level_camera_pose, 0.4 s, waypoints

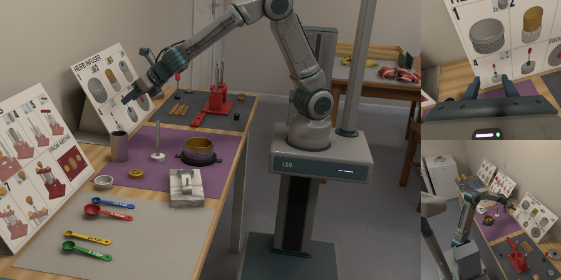R -247 491 1491, -69 67 27, 38 3 92, 49. Base. Camera 651, 2 39 92, 100 -4 0
R438623623431567527538503592049 B500500500

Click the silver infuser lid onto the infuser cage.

R445623660440569540557502582049
